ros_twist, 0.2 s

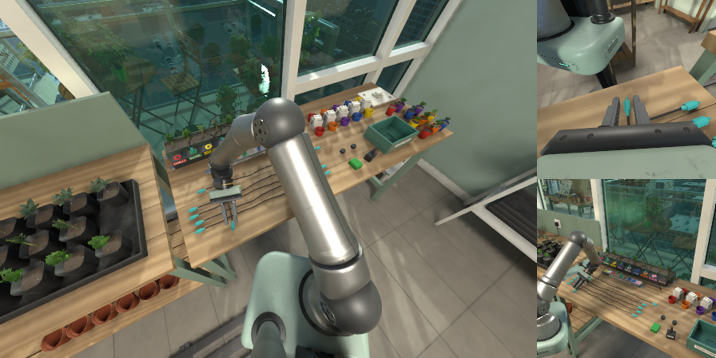R 211 346 39, -75 -33 -57, -40 91 -1, 23. Base. Head 11 56. Camera 2 164 667, 55 11 -83, 20 -98 0

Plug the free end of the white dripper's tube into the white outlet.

twist: {linear: {x: 0.000, y: 0.000, z: -0.066}, angular: {x: 0.02, y: 0.01, z: -0.02}}
gripper: {position: 0.023}
cmd_vel: {linear: {x: 0.000, y: 0.000}, angular: {z: 0.00}}
head: {pan: 0.00, tilt: 0.00}
